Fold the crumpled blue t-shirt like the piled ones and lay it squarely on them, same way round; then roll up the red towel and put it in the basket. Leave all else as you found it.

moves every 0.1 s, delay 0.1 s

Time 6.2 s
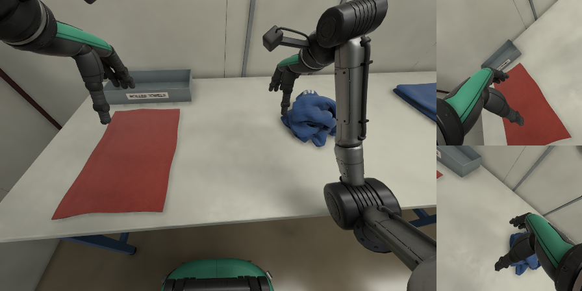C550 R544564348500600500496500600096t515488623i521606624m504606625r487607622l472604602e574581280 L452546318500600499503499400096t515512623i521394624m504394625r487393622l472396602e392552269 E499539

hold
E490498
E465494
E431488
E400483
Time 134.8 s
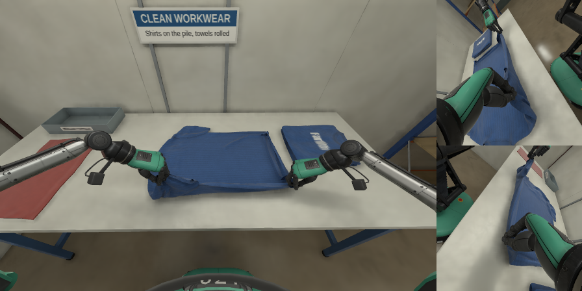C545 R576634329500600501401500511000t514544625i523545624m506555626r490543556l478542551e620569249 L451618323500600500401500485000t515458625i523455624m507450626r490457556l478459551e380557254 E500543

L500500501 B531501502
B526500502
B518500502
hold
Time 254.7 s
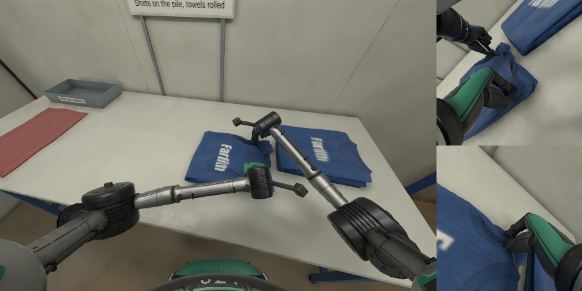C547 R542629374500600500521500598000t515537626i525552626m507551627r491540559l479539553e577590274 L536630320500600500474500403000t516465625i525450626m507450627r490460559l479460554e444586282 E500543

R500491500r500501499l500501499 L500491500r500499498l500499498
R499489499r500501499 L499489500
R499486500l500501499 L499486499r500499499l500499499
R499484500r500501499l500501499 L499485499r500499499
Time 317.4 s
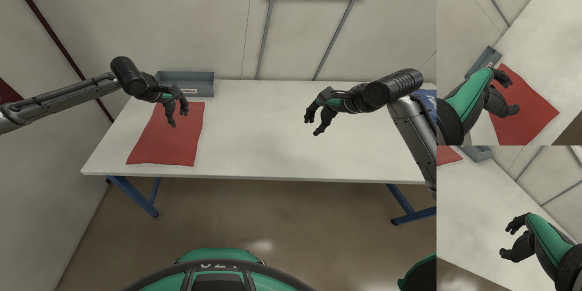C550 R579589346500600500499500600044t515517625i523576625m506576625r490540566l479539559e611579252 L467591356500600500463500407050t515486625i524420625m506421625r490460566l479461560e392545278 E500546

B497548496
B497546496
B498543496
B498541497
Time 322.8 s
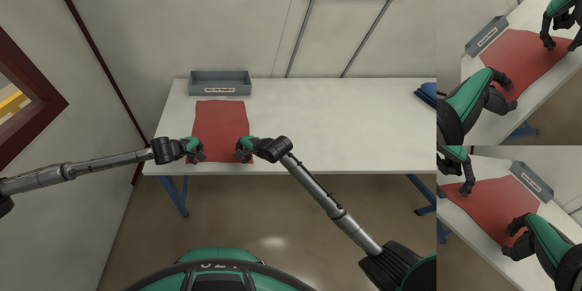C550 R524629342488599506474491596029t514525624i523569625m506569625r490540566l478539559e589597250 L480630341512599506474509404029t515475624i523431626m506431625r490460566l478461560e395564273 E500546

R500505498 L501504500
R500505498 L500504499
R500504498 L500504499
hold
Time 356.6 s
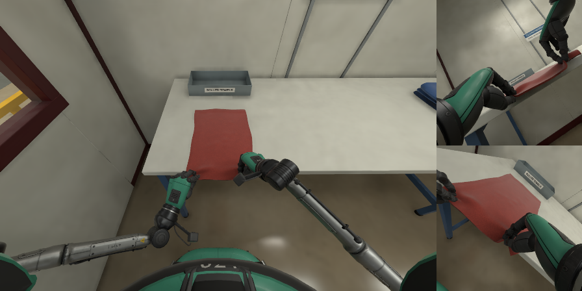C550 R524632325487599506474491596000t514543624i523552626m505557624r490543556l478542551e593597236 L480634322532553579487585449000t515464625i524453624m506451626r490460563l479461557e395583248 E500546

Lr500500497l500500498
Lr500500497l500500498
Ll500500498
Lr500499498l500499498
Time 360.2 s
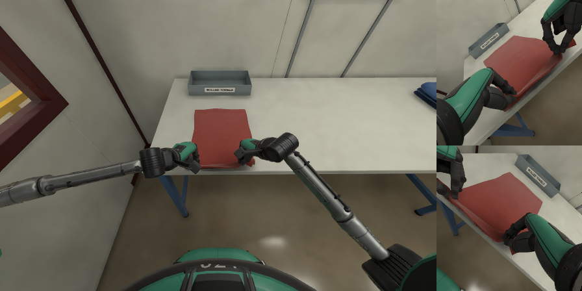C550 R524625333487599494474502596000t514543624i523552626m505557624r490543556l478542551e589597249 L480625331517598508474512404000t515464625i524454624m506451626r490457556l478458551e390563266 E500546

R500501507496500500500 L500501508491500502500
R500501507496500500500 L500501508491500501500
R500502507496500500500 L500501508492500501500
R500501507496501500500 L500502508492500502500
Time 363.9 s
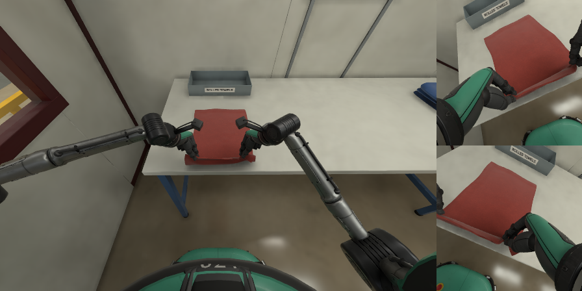C550 R525619338473594480499521598000t514543624i523551626m505557624r490543556l478542551e583598256 L479619336527594480500479402000t515464625i524454624m506451626r490457556l478458551e394560275 E500546

hold
hold
R500501501499501500500 L500500501499499500500
R500501501498501500500 L500501502498499500500
R500502502497500500500 L500501503497500500500
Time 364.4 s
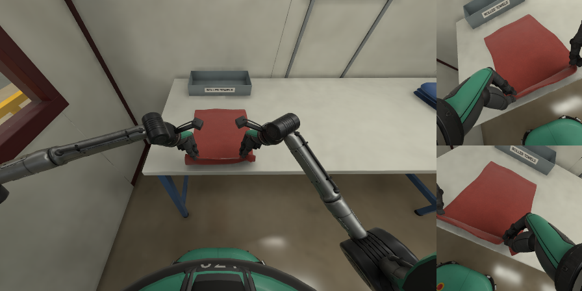C550 R524619338473594479500522598000t514543624i523551626m505557624r490543556l478542551e582598257 L479619336527594479501478402000t515464625i524454624m506451626r490457556l478458551e394560275 E500546

R500502503496500500500 L500502504496500500500
R501503504495500500500 L500502506496500500500
R501504504495500500500 L500503506496500500500
R500504504495501500500 L501503506495500500500
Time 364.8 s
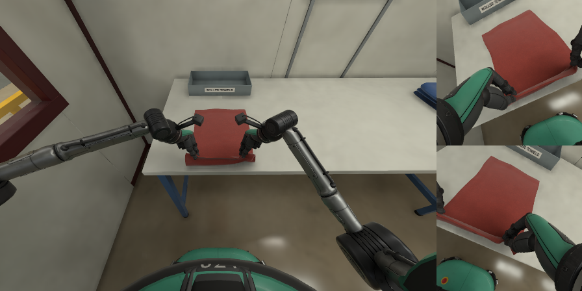C550 R525620339473592473499528596000t513543624i523551626m505557624r490543556l478542551e581597259 L479620338527593474501473404000t515464625i524454624m506451626r490457556l478458551e396560277 E500546

R500504504495501500500 L500503506495500500500
R500503504496500500500 L500503506495500500500
R501504504496500500500 L500504506495500500500
R500506504495501500500 L500505506495499500500
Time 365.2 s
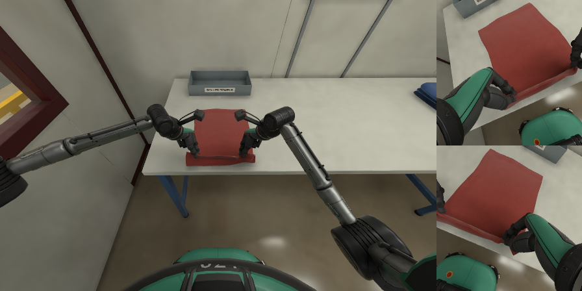C550 R525622341473590467500534594000t513543624i523551626m505557624r490543556l478542551e579596263 L479622340527590467500466406000t515464625i524454624m506451626r490457556l478458551e399561279 E500546

R500507505495501500500 L500507506496499500500
R500509505496500500500 L499509506496500500500
R501510505497500500500 L499511506496500500500e507500506
R501510505497500500500 L499511506497500500500
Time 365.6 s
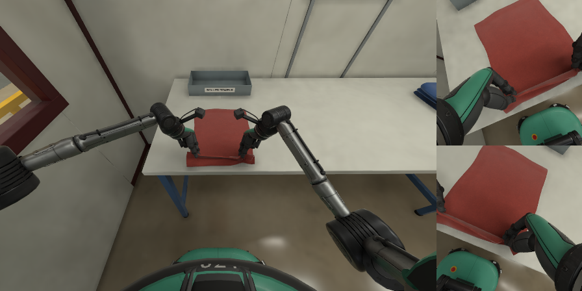C550 R525626342472588461500541591000t513543624i523551626m505557624r490543556l478542551e577595266 L479625343528588461501459409000t515464625i524454624m506451626r490457556l478458551e402562281 E500546

R501509504497500500500 L499510506498500500500
R500507502 L500508504498500500500
R500505502499500500500 L500505503
hold
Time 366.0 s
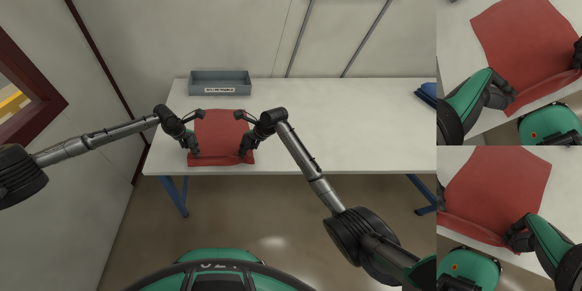C550 R525629344472586458500544590000t513543624i523551626m505557624r490543556l478542551e576595267 L479629345528586458501456410000t515464625i524454624m506451626r490457556l478458551e405562283 E500546

L500500500500500500500
hold
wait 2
R500501500501500499500t508541474i494478488 L500500500501500500500t506456475m497522485
R500500500503499499500t506529484i497487493m500489494r500499502l500499501 L500499500502501500500t504468484i496509495m498513490r500501502l500501501
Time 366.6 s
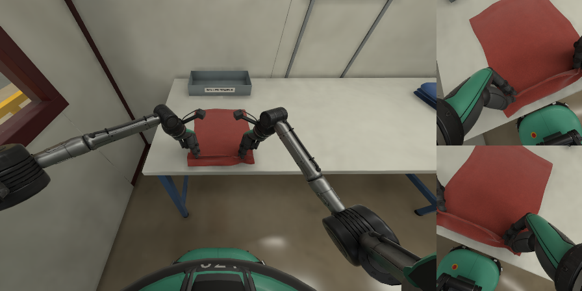C550 R525629344472586458500544590000t513543624i523551626m505557624r490543556l478542551e575595268 L479629345528586458501456410000t515464625i524454624m506451626r490457556l478458551e405563284 E500546

R500500501504499499500t503503497i500505499m501502499r500499503l501499503 L500499500504501501500t501492496i501492500m500494497r500501504l501502505
R501500501505499499500t502483500i500513499m501511500r500498508l501497506 L500499500505501501500t500511500i500480501m500481500r500502508
R501500501506498499500t501479501i500518500m501512501r500498507l501498507 L500500500506502501500t500515500i501479500m499480500l500501503
R500499501507498499500t501478501i499515500m501510501 L500499501507502502500t499517501i499483500m499484501r500501505l500500502
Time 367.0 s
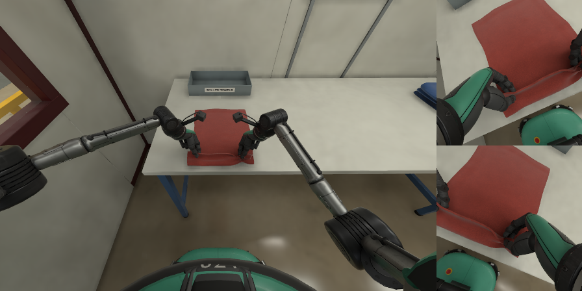C550 R525630345475589463499538592011t515536623i524560625m506564624r490541562l479539556e576595266 L479629345526589463500462408012t516466624i524440625m507439625r490459562l479460555e404563283 E500546

R500499502507498498500t500491500i499507500m500504501r500500502 L500499501507502502500t500507500i500493500m500495500l500500502
R501499502507498498500t500499500i499501500r500500502 L501499500507502501500t500501500i500499500r500500502
R500500501507498498500m500499500 L501499500507502501500l500500502
R500500501507498499500i500499500 L501499500507502502500i500501500m500501500
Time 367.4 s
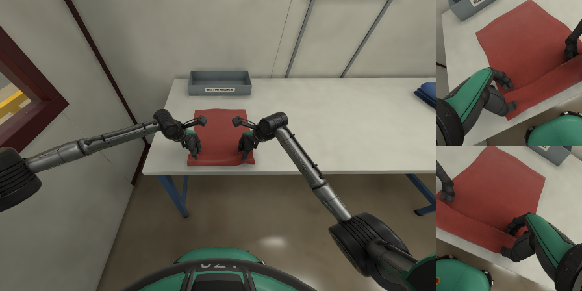C550 R526630346478593472497528596033t515522624i523571625m506571625r490540566l479539559e578596264 L479629346523593472497472404033t515477624i524429625m506429625r490460566l479461558e403563282 E500546

R500499501507498499500 L500500500507502502500
R501499501508498498500 L501499500507502501500l501500501
R500500501508498499500 L501499501507501501500
R500500501507499499500 L501499501507502501500
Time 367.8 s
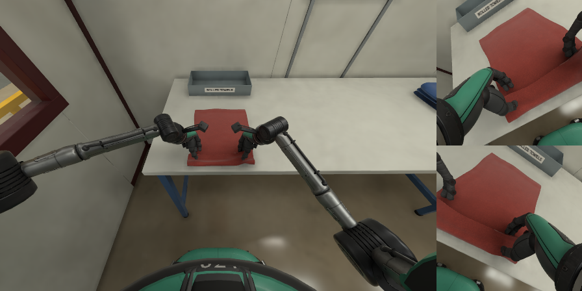C550 R526630347481596482494518598032t515523624i523570625m506570625r490540566l479539559e580597261 L479629347520596481495482402032t515477624i524430625m506430625r490460566l479461559e401563280 E500546

R500499501507499499500 L500499501507502501500
R500499501507498500500 L500499501507502500500
R500499501507497500500 L500500501507502500500
R500500501507498499500 L501500501507502500500
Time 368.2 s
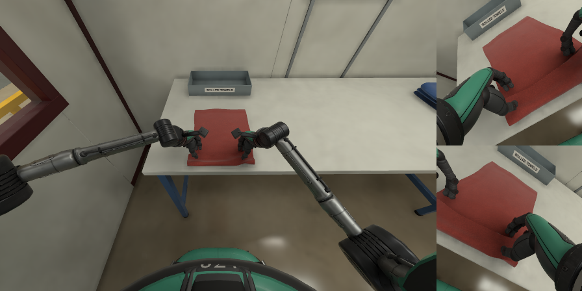C550 R526630348481598491492507599032t515523624i523570625m506570625r490540566l479539559e582597258 L479629348519598491493492401032t515477624i524430625m506430625r490460566l479461559e400564278 E500546

R500499501507498499500 L501499501507502501500
R500499501507498500500 L501499501508502501500
R501500501508498500500 L500499500508502500500e497500497
R500500501508498499500 L500499500507502500500
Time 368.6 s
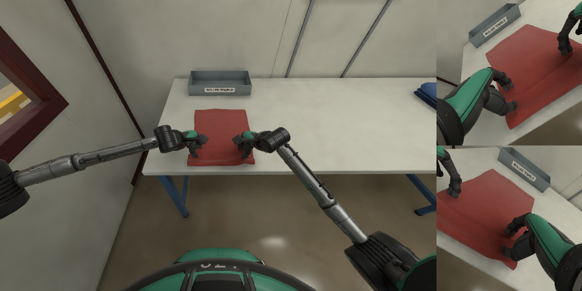C550 R526629349482598501489497599032t515523624i523570625m506570625r490540566l479539559e584598255 L480629349518598501490503401032t515477624i524430625m506430625r490460566l479461559e399565277 E500546

R500499501507498499500 L500499502507502500500
R500499503507498500500 L501500502507502501500
R501500508507497499500 L501500505507502501500
R502500514506497498500 L502500509507503501500
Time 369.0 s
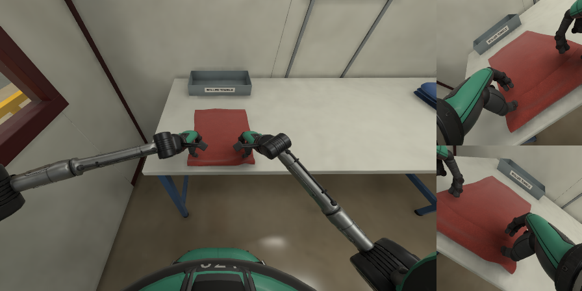C550 R526629350483598512486486598032t515523624i523570625m506570625r490540566l479539559e586598251 L480628350517598511486514402032t515477624i524430625m506430625r490460566l479461559e398565275 E500546

R503500517506497498500 L501501511506504502500
R503499517507497499500 L501500511506503502500
R502494513505497499500 L501495510505502501500
R501489508503498499500 L500489507503501501500
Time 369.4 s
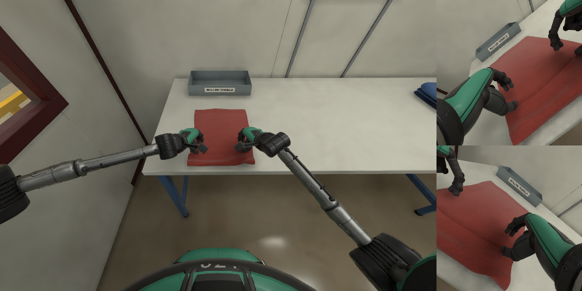C550 R527629357485597520481478596032t515523624i523570625m506570625r490540566l479539559e586597253 L480629354516597519481522404032t515477624i524430625m506430625r490460566l479461559e399566275 E500546

R499485504 L499485504502501501500
R498484501e503496505 L500485502
R498487500 L500488501
R499491500 L500491501
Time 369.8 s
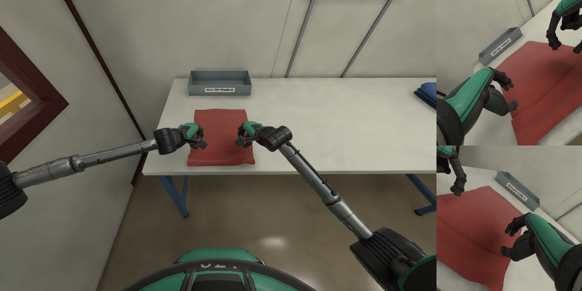C550 R527623359485597521479476595032t515523624i523570625m506570625r490540566l479539559e587596256 L480623357515597522480524405032t515477624i524430625m506430625r490460566l479461559e398565276 E500546

L500496500
hold
hold
R499500496500500501500 L501500496499500499500t500499500
R498500493499501502500t500508499i500497500m500496499r500500499 L501500493499499498500t500492499i499504500m500504499r500500499l500500499
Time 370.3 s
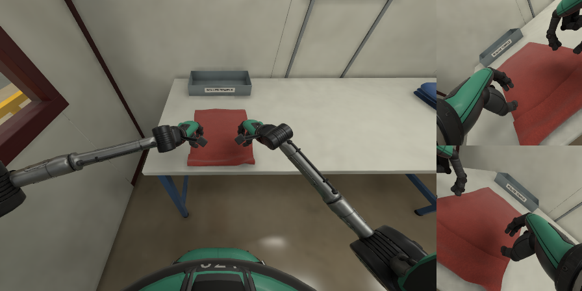C550 R526622359485597521479476595032t515523624i523570625m506570625r490540566l479539559e587596257 L480621357515597521480524405032t515477624i524430625m506430625r490460566l479461559e398564276 E500546

R497500489499501503500t500502500i500499500m500498500r499500500 L502500489499499497500t500498500i500502500m500502500r499500500l500501500
R496500486498501503500t500505499i500498500m500498500r500500499 L502501485498499497500t500494499i500503499m500503499r500500499
R496501483497501503500t501514496i499493498m499493498r500500498l500501498 L502501483497499496500t501486496i499508498m500507498r500500497l500500498
R495501482497501504500t500501500i500499500m500499500r501500500l500500501 L503501481497499496500t500498500i500501500m500501500r501500500l500499500e493498494
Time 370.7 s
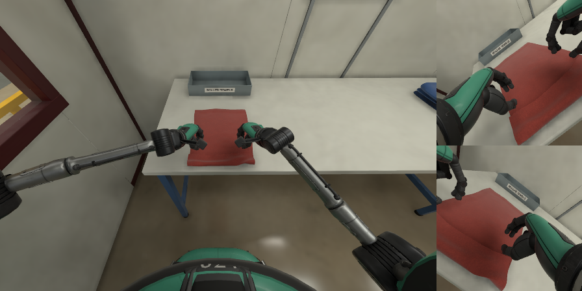C550 R525622355482596520481477596026t515527624i523568625m506568625r490540566l479539559e587597254 L481622352518596520482523404024t515472624i524433625m506433625r490460566l479461559e396565274 E500546

R495502481497501505500t500506499i500497500m500497499r500500499l500500499 L503501480497499496500t500506501i500498501m500498501r500500501l500500501
R495502481497501505500t499491502i501503501m500504501r500500501l500500501 L503502481497499496500
R495502481497501504500m500503501 L504502481497499495500
R495503482498501504500 L503503481497499496500
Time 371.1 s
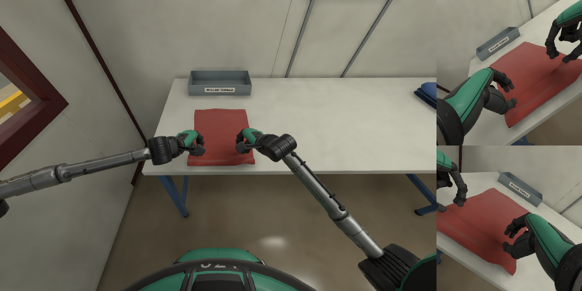C550 R523622346476596516484480597016t515533623i523565625m506565624r490540565l479539559e588598248 L483622344524596516485520403023t515472624i523433625m506433625r490460566l479461559e394564271 E500546

R495506484498501503500 L503506483498500497500
R495509486 L504510485
R496512490 L503512490
R498513494 L502513494
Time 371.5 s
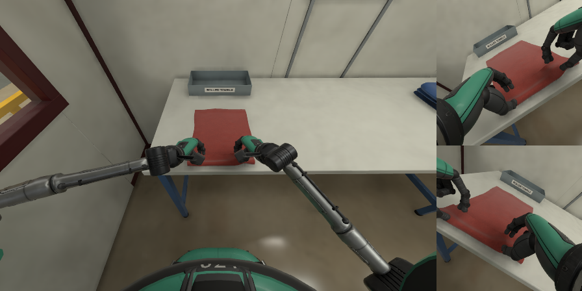C550 R521625339472595514486482597026t515526624i524567625m506567625r490540566l479539559e588599242 L484625336528595513486518403025t515473624i523433625m506433625r490460566l479461560e392566268 E500546

R499511498 L501511498
R499508500 L500508500
R500504500
L500501500
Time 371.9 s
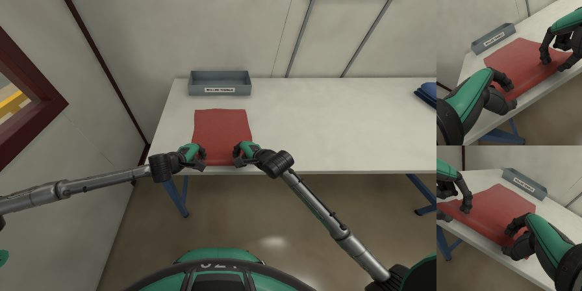C550 R520629338472595513486482597026t515526624i524567625m506567625r490540566l479539559e588600240 L485629335528595513486518403025t515473624i523433625m506433625r490460566l479461560e393568267 E500546

hold
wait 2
R500501500 L500501500
R500502500 L500502500499499500500
R500503500 L500503500
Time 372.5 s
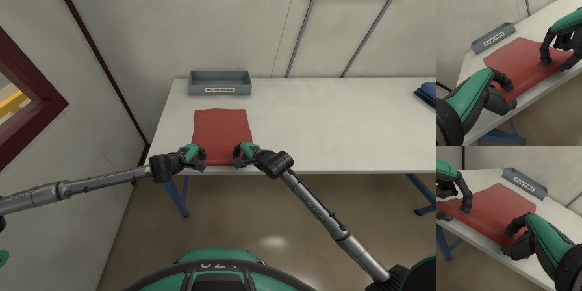C550 R520630338472595513486482597026t515526624i524567625m506567625r490540566l479539559e588600240 L485630335528595513487517402025t515473624i523433625m506433625r490460566l479461560e393569267 E500546

R500503500500499501500 L500503500
hold
hold
hold
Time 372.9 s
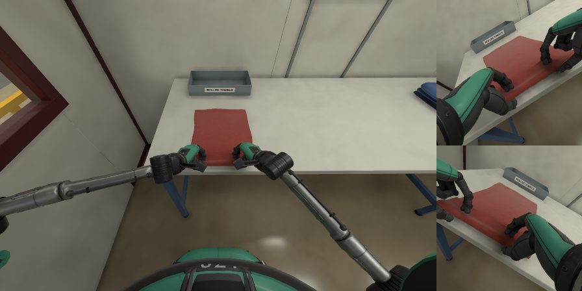C550 R520631338471595513486482597026t515526624i524567625m506567625r490540566l479539559e588600240 L485631335528595513487517402025t515473624i523433625m506433625r490460566l479461560e394569267 E500546

L500501500
R500501500
L500501500
R500501500 L500501500
R500501500
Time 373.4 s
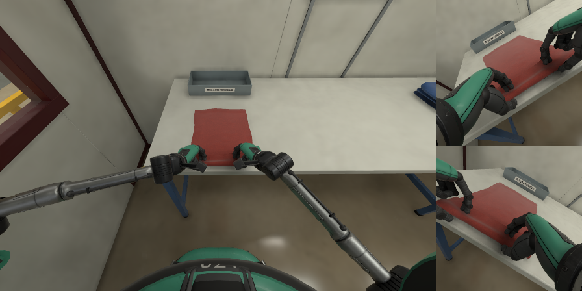C550 R520631338471595513486482597026t515526624i524567625m506567625r490540566l479539559e588600240 L485631335528595513487517402025t515473624i523433625m506433625r490460566l479461560e394569267 E500546

R499502500 L500501500
L501501500
L501501500
R500501500 L500501500m500499501
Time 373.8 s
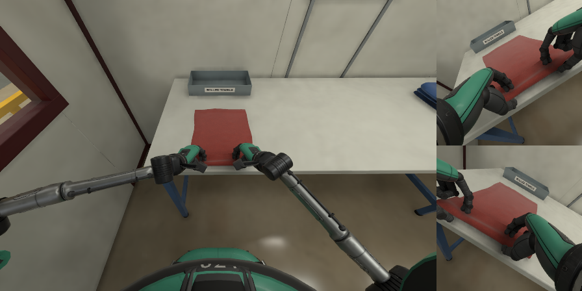C550 R520632338471595513486482597026t515526624i524567625m506567625r490540566l479539559e588600240 L485632335528595513487517402025t515473624i523433625m506433625r490460566l479461560e394570267 E500546

L500501500
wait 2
Rt500504500i500496500m500496500 Lt500497500i500504500m500505500
R500501501 L500501501t500497501
R500501502i500496500m500496500 L500501502t500497501i500505500m500505500
R499501502t500503500i500496500m500495500 Lt500496500i500505500m500506500
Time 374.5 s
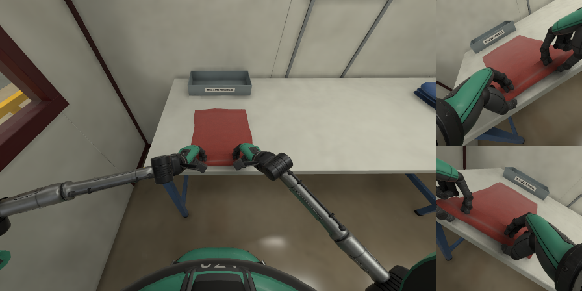C550 R520632338471595513486482597021t515529624i524564625m506565625r490540566l479539559e588600240 L485632335528595513487517402021t515472624i523436625m506435625r490460566l479461560e394570267 E500546

Rt500503500i500496500 L501501501t500495500i500505500
R500501501t500504500i500496500m500495500 L501501501t499495500i500505500m500506500
R500501502t500504500i500496500m500495500 L500501501t499496500i500505500m500506500
R500501502t500504500i500496500m500495500 L500501501t500495500i500505500m500506500
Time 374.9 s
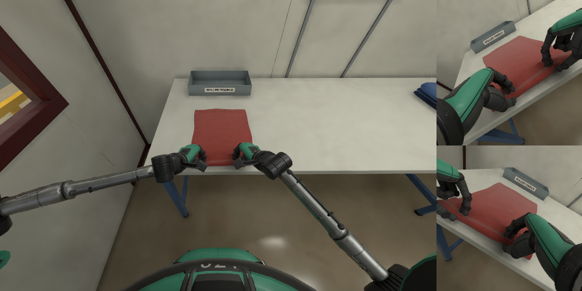C550 R520632339471595513486482597014t515532624i524560625m506562625r490540566l479539559e588600240 L485632336528595513487517402011t515467625i523442625m507440626r490460566l479461560e394570267 E500546

Rt500505500i500495500m500495500 L500502502t500494500i500505500m500507499
R500501501t499505500i500495500m500494500 Lt500494500i500506500m499502499
Rt499505500i500495500m500494500 L500502501t500492499i500506499
R499502501t499506500i500494500m500494500 L500501500t500494499m499503499
